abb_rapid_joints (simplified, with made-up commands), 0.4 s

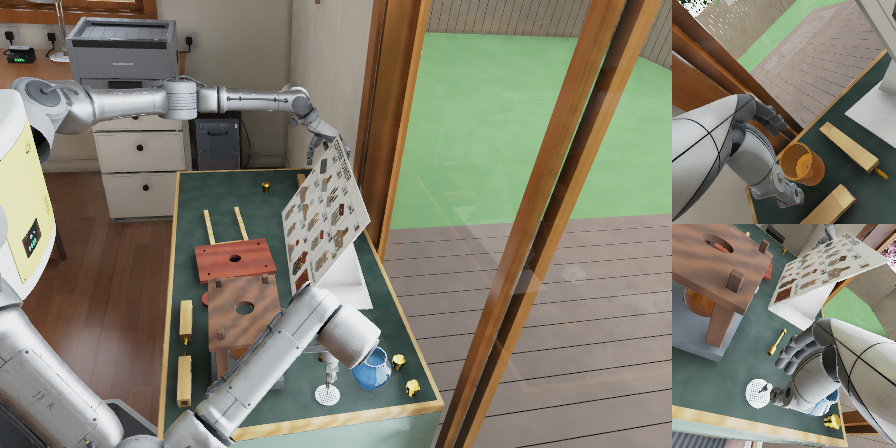R joints 37 39 -22 99 77 -85 -37, 643 -212 86, 0 0 -100, 22 98 0, 28, tips 15 28 134, 26 73 135, 7 73 135, -11 43 72. L joints 55 58 -45 52 84 -52 -17, 786 563 106, 0 0 -100, -97 23 0, 87, tips 10 1 134, 25 -103 136, 7 -102 135, -11 -44 71. Torso joints 723. Base. Camera 452 -827 866, 22 79 -57, 97 -21 9
T_ROB_R: MoveAbsJ [37.0,39.3,-22.0,98.9,76.7,-84.5,-36.6], v10, fine, tool0;
T_ROB_R: g_MoveTo 28.4;
T_ROB_R: Set_thumb [14.9,28.1,134.3];
T_ROB_R: Set_index [25.5,72.5,135.2];
T_ROB_R: Set_middle [7.1,72.9,134.9];
T_ROB_R: Set_ring [-10.6,43.4,71.5];
T_ROB_L: MoveAbsJ [54.8,58.3,-44.6,51.6,84.3,-52.3,-16.5], v10, fine, tool0;
T_ROB_L: g_MoveTo 86.9;
T_ROB_L: Set_thumb [10.2,0.7,133.8];
T_ROB_L: Set_index [25.3,-102.6,135.5];
T_ROB_L: Set_middle [7.0,-102.3,135.3];
T_ROB_L: Set_ring [-11.0,-43.5,71.3];
Set_torso [722.9];
Set_base [0.0,0.0,0.0];

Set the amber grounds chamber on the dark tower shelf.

T_ROB_R: g_MoveTo 28.0;
T_ROB_R: Set_thumb [14.8,28.9,134.0];
T_ROB_R: Set_index [25.6,72.7,135.3];
T_ROB_R: Set_middle [7.2,73.1,135.0];
T_ROB_R: Set_ring [-10.6,44.1,71.1];
T_ROB_L: MoveAbsJ [53.8,56.1,-44.3,48.7,84.4,-50.5,-18.8], v80, fine, tool0;
T_ROB_L: g_MoveTo 77.5;
T_ROB_L: Set_thumb [11.2,-4.3,133.8];
T_ROB_L: Set_index [25.3,-98.6,135.6];
T_ROB_L: Set_middle [7.0,-97.3,135.3];
T_ROB_L: Set_ring [-11.1,-44.0,70.8];
